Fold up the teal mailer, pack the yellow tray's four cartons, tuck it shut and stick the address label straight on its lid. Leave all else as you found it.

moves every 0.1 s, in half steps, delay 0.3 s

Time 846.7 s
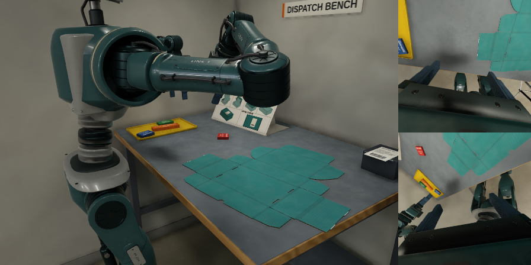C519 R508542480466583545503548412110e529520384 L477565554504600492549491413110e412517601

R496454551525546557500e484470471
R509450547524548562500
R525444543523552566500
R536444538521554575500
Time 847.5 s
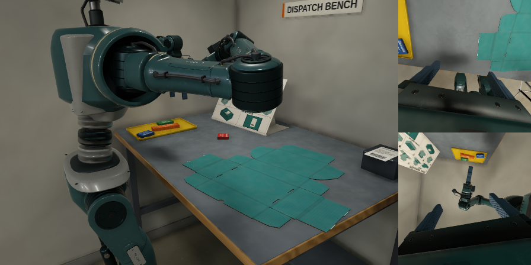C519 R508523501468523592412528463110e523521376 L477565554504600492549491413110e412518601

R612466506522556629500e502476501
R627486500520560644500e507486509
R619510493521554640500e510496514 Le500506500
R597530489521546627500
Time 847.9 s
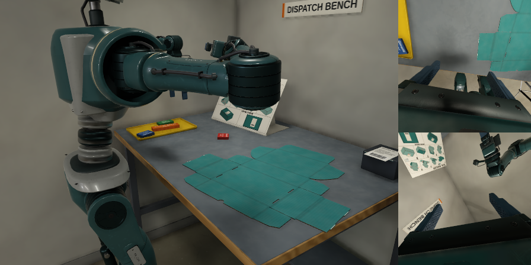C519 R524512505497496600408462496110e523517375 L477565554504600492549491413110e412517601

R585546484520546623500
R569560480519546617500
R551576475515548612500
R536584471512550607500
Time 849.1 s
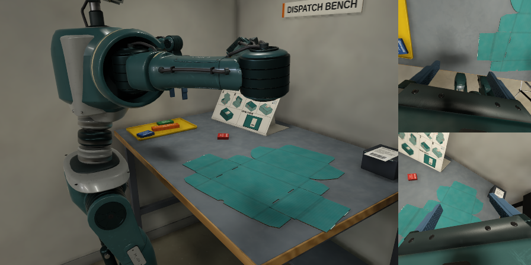C519 R556547491551563559586464464110e529518384 L477565555504600492549491413110e412519601

R443540460481538551500
R444530462480532545500
R447522465480528539500
R451514466480526533500
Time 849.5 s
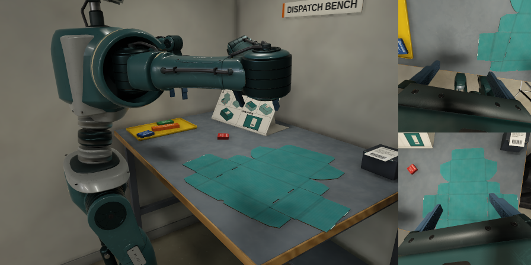C519 R543560481528589535576501435110e531518387 L477565554504600492549491413110e412519601

R458510470483522528500
R464506475484518523500
R469504480486514518500
R477502484489510513500
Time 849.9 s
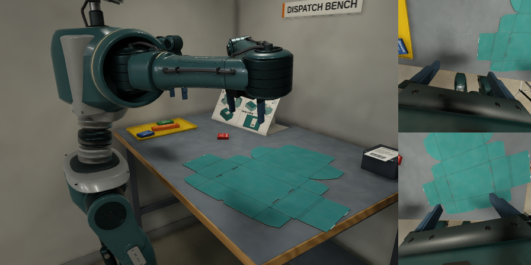C519 R533565474509598518560510420110e532518389 L477565554504600492549491413110e412519601

R482500486491508511500
R489500491
R495500497497502503500
hold
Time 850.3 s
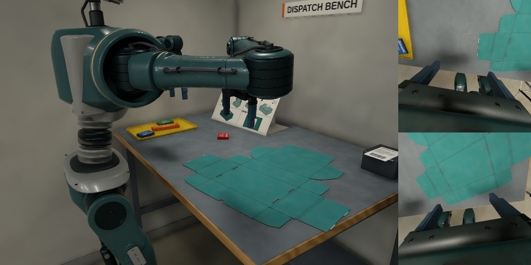C519 R527565470498600509551509414110e532518390 L477565554504600492549491413110e412519601

hold
hold
R512522482502496499460 L506518477500498500460
R525546462502494499500 L512540453500496500500
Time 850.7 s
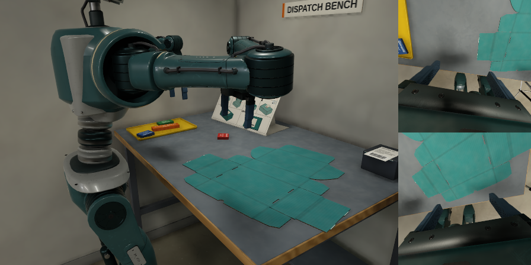C519 R526565469496600507549508413110e532518390 L477565554504600492549491413110e412519601

R534566445500492500500 L516556431500494500500
R537572440500492500500 L519560426500492500500
R537574440500490500500 L518564424500490500500e572528482
R536574438500490500500 L518566422500490500500e575530477
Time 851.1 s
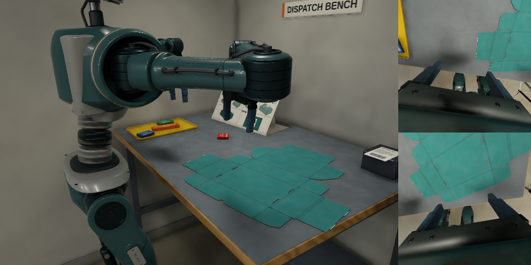C519 R529572464496600508552509415095e528521383 L478571548504600492551491414094e419522600

R538574437500490500500 L519566420499492498500e575534471
R538576437500490500500 L519564422499492498500
R539574439499490498500 L518564422500492500500
R538574437499492498500 L518564422500492500500
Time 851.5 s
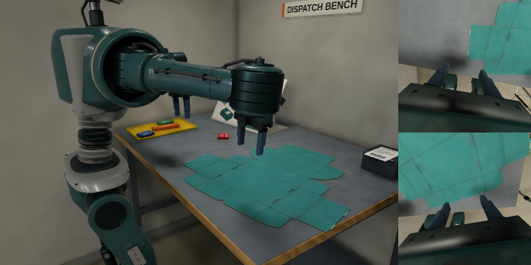C519 R536585453495600507557509418070e523523376 L481582534504600493556492418070e431526596

R539572439500492500500 L518564424500492500500
R535572440500492500500 L518564424499492498500
R531562450500492500500 L518564424498492499500
R525550457499492498500 L517562427498492499500
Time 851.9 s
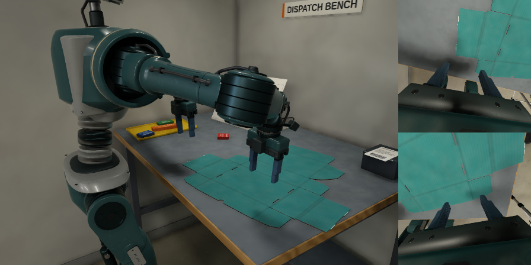C519 R544600440495600507562509422070e518526370 L485596518505600494561492421070e446535588

R516530475 L515554435500494500500
L513542449500494500500e530526452
L508524471
hold
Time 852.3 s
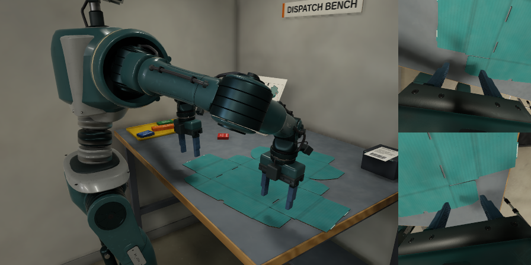C519 R551615429494600507567509427070e516528369 L489611500506600493566491425070e458549572

hold
L500500500
R500504500 L500504500
R502520499 L501522498
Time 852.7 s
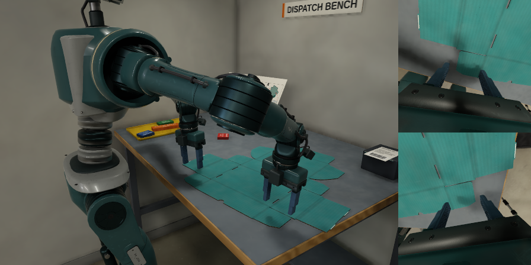C519 R551615428494600507567509427070e516528369 L491615495505600494567492427070e460550569

R502538499 L501540496
R504546499 L501546496
R503544497 L501544496
R501534498 L501536498
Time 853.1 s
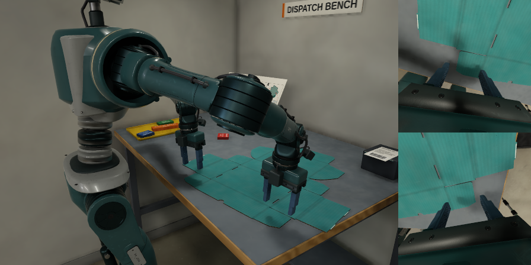C519 R551617428495600507567509426070e517528369 L491617495506600493567491427070e460551568

R501524498 L501526498
R500512500500500500500 L502514499
R501508502
hold
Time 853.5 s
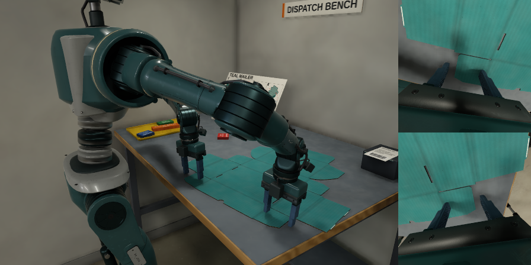C519 R552626428494600507567509426070e519532372 L491626494506600493567491426070e459556566

hold
R493506510 L507506490
R483504519 L517506479
R476504525e506498507 L522504473
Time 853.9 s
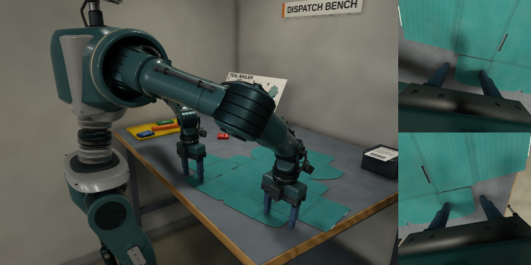C519 R552626428495600506567508426070e519532372 L491626494505600494567492426070e459556565

R479504522 L525504470
R482502518503500503500 L519502478
R484500517 L516498483
R484492517 L514492484494502493500
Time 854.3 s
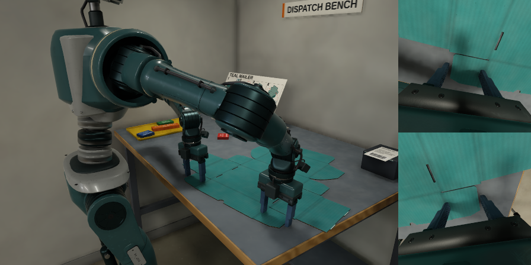C519 R550626430496600505567507426071e519532373 L493627492504600495567494426073e461556562

R484484517 L514484484494502493505
R485480519 L514476484e509486502
R483476519505500505506 L516470483
R481474522 L517466481
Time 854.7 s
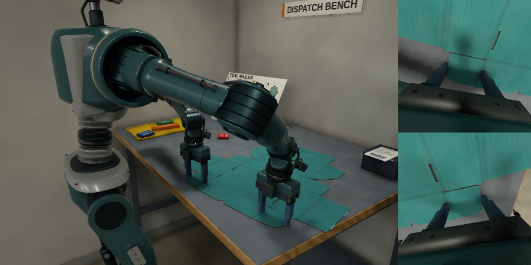C519 R549626431496600504567506426074e519532373 L494627491503600497567496426075e462556560

R478470525506498507500 L521462478492500492500
R477466527511498509500 L524458475488500489500
R474464532516498514500 L527456470484500486500
R469466536519498517500 L531460464481500483500
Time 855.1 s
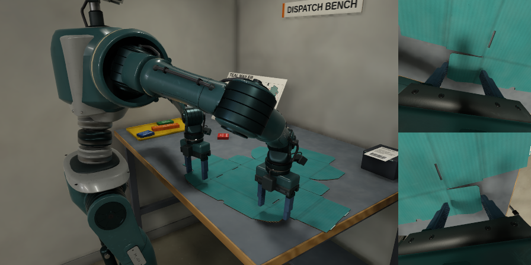C519 R548620432497600504566505425075e518529371 L494621490503600497567496426074e464553561

R466468541519498517500 L535466461481500483500
R461476546520500519500 L539474456478500481500
R460486549522500519490 L543484453478502481490
R461500546522498519500 L539498456478502481486
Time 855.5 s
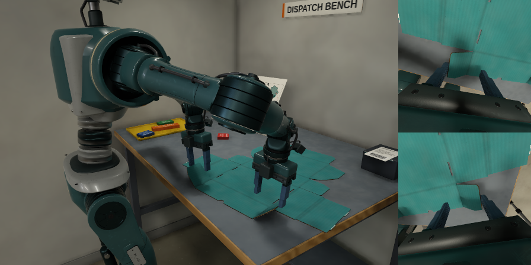C519 R545612435492599509566512426073e517528369 L497613487508599492567489427073e465551561

R466514541522498519475 L535514463481500483479e491518498
R472530533520498519500 L527530472481500485500e486524502
R480540526519500517500 L522540475481500485500
R480536524519500515500 L521540478483500484500
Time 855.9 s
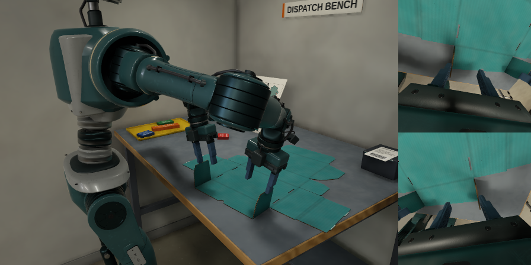C519 R537605444482596521564528428056e517527369 L505606478520596479564471429051e466551559

R479528522516500512500 L519528478485500485500
R482528518513500511500 L515528481488500489500
R485530515510500507500 L515530485492500492500
R489528512505500505500 L509530489495500495500
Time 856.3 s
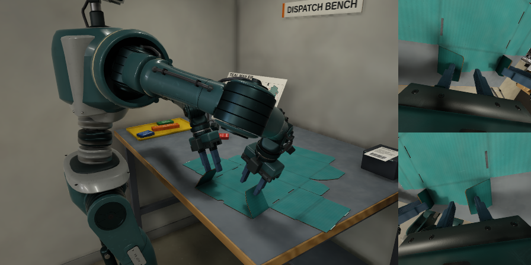C519 R534612449472591531561542432045e518530371 L510612473528591469561458433045e463556559

R493522506500500500500e510504512 L505522495500500500500
R506500492489498491500 L492500508511500509500
R523476477478498479500 L480476524522500521500e529462494
R537470461467500472500 L467470538531500529500e535450492
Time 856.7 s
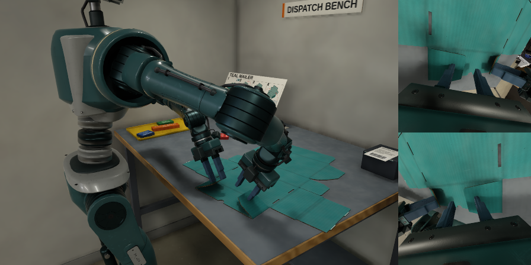C519 R530618452467587537558550436045e519533373 L513618470533587463558450435045e461561558

R544482450462500467489 L455480548536500533489e534454488
R547496447461500465500 L452496551539500537500
R545504452464500467460 L456504550539500535461
R529504471477500477465 L471504531525500522500
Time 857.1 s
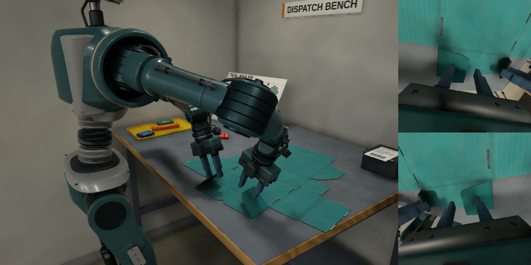C519 R535614446481596521564528429045e520529372 L508615475519596479564471429044e467553556

R511502488491500490500
hold
R498502501
L500500500501500502500
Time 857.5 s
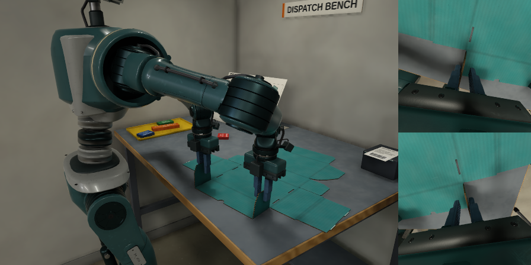C519 R543615438500600500567500426012e520529373 L500615483501600500567499426012e470550553

hold
hold
hold
hold
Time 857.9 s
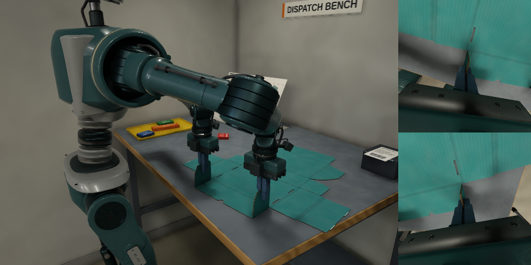C519 R543615438500600500567500426002e520529373 L500615483500600500567500426002e470550552

R489502512500502500500 L492502517500502500500
R476502525500504500500 L482502532500504500500
R465502539500506500500 L474502547501506502500
R463502544501506502500 L472502554501506502500
R457502547501508502500 L469500559501508502500
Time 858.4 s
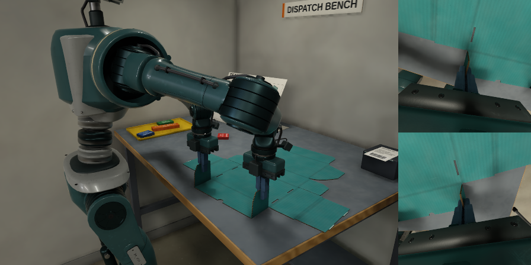C519 R540615440501600500566500425002e521530374 L499615486501600499566499425002e469550556

R454502550500508500500 L465500562501508502500e466486557
R451502555500508500500 L465500566502508501500e464482558
R450502558500510500500 L465500568501508502500e459482560
R450502558501510502500 L464500571501510502500
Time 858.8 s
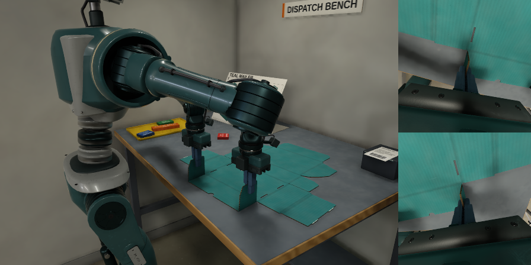C519 R532615450500600500562500422002e525533380 L493615498500600499562499421002e462549567

R450502558500508500500e525520557 L463500569500508500500
R452502557500508500500 L465500566501508502500
R453502555500508500500 L469500565502508501500
R456502552500508500500 L469500561502508501500
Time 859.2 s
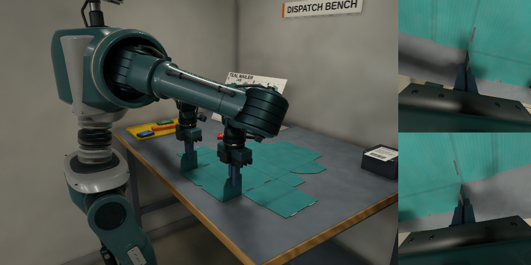C519 R521615462500600500557500418002e530537391 L485615512501600499557499418002e452545579

R459502547501508502500 L472500554501508502500
R466502541501508502500 L476500546500506500500
R472502533 L482500538500506500500
R483502519500504500500 L490500522
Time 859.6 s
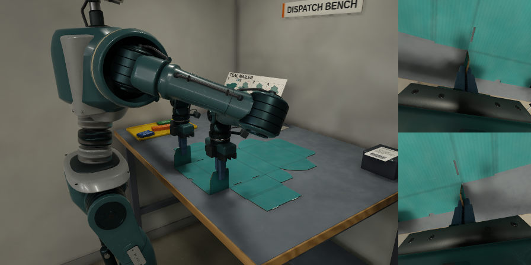C519 R513615472500600500553499415002e533541400 L480615524500600500552500415002e444543586

L496500507
hold
L500500500
R500500500501500502523 L500500500500500500523
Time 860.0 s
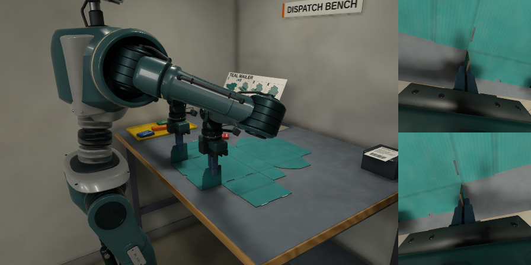C519 R508615477501600499550499413002e534545408 L477615530500600500550499413002e436541591

R500494500 L500492500
R502482501 L502482501
R511460509504500501500 L514460504498500499500e500474508
R526444518507500504500 L526444511493500496500e495462512
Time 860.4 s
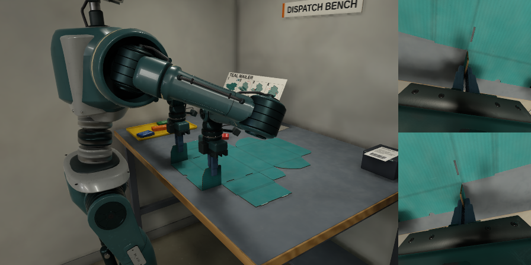C519 R508614477500600500550500413013e534545408 L477615530500600500550500413015e436540591

R550452521507500504500 L544452531493500496500
R573476523507502504540e506472490 L556476553493500498540
R594502523505500503540 L568500570495500497540
R607516524504500501539 L574516579497500497540
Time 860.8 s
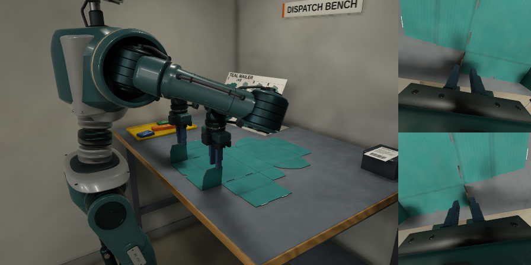C519 R513605480498600504550504413025e535540406 L482605533502600496550496413025e435534593

R608526523502500501500 L575526583498500499540
R608530523502500501500 L577530580498500499540
R608532528 L578532578499500498540
R604534531 L579534575499500498540e538512479
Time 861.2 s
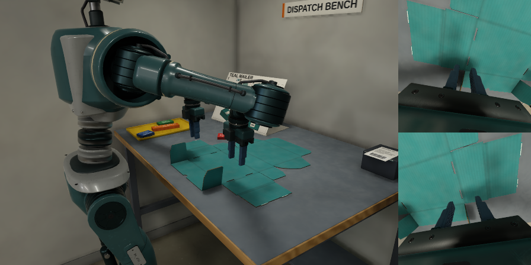C519 R531606484496600507549508413054e535538406 L495607546504600493550493413025e434533594

R600538532 L576536572499500498534e547510474
R594540530 L573540567e551520467
R571546522 L556548551502500499500
R544550515 L533552530
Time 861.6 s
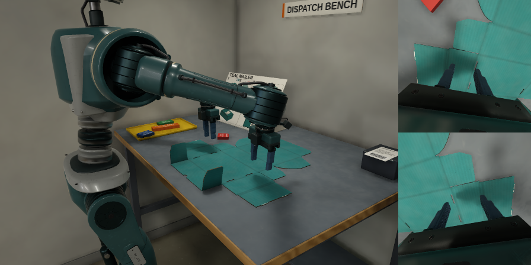C519 R556614491495600507549509414070e536541417 L513614564504600492550491414054e442536590

R518550505 L514548513
R505540503 L505540503
R500522500 L502522499
L499508498
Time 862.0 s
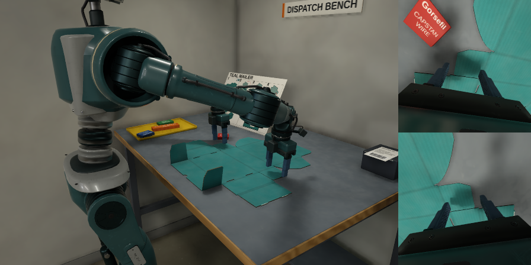C519 R566624494495600507549509414070e535546427 L521624571504600492550491414070e449542583

hold
hold
R491506513 L506506490
R484504523500498500500 L511504480
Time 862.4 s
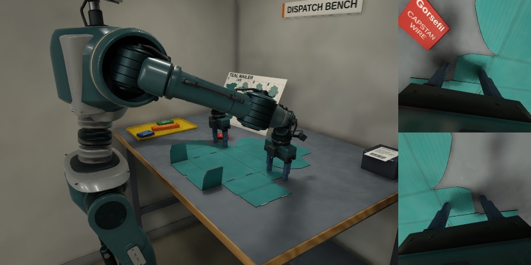C519 R566626494496600507549508414070e534547428 L521626572504600493550492414070e449543582

R478504533502498501500 L517504470498498499500
R481504528e501498516 L517504470
R486502523 L512502476498500499500
R485498521 L510498478
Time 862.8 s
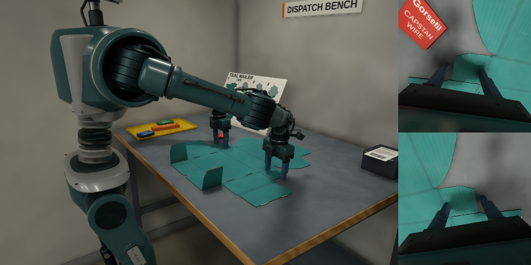C519 R565626497497600506550507414071e534547430 L522627570504600493550493414071e450544582

R485492521 L510492478
R487484520505498503506 L510484478
R487476520 L510476478495502495507
R486472523 L512474476
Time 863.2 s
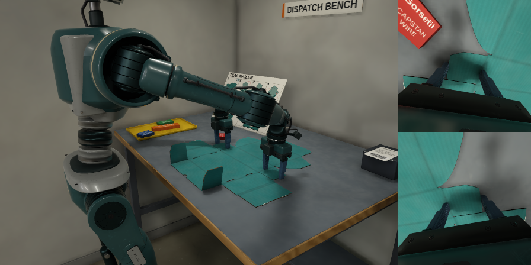C519 R564626498497600505550506413074e534546432 L523626568503600495551494414073e452544580

R484470525 L513470473e504480505
R483466528507498504500 L515466471e504478505
R480462533512498507500 L518462468488500493500
R477460536517500510500 L519460464483500490500
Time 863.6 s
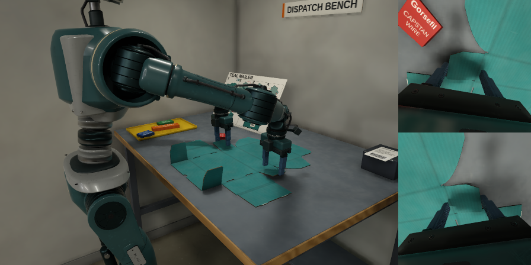C519 R564622499498600504550505413073e535545431 L523622568503600495551495414074e452542581

R474464541520498513500 L522462459480502489500
R471468546522498512500 L524466454478502488500
R469476550523498514500 L529474448478502488500
R466486555523498514490 L530486446478502488490
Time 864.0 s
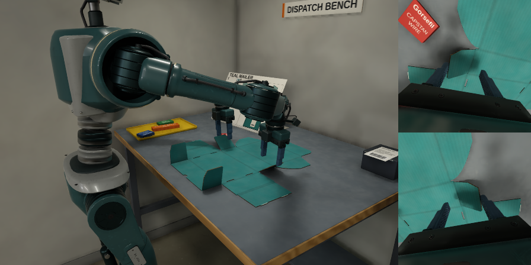C519 R561612503494599511550512414072e536541429 L526612564506599490551488415072e451537583

R469500550523500514500 L529500448478502488500
R473514543520500513478 L525514457478500488479
R478532533520500513500 L520530467478500488500
R481542528520500513500e490530501 L515542473480500487500
